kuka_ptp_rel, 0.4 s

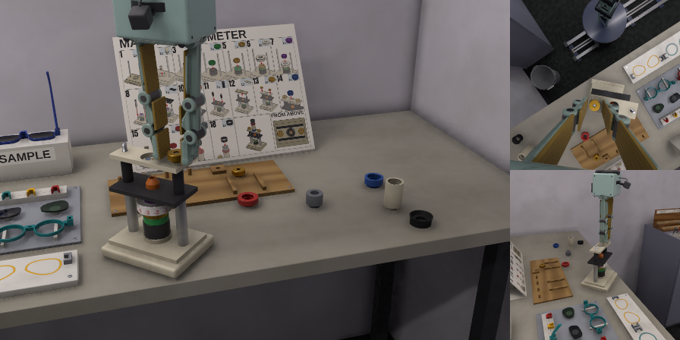R joints -22 32 113 0 35 0, 664 263 204, 0 0 -100, -38 92 0, 37. Torso joints 203. Base. Camera 194 -435 547, 61 67 -42, 74 -67 -1

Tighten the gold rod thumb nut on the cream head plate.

PTP_REL {A1 -0.23, A2 -0.11, A3 0.15, A4 -0.64, A5 -0.18, A6 -34.33}
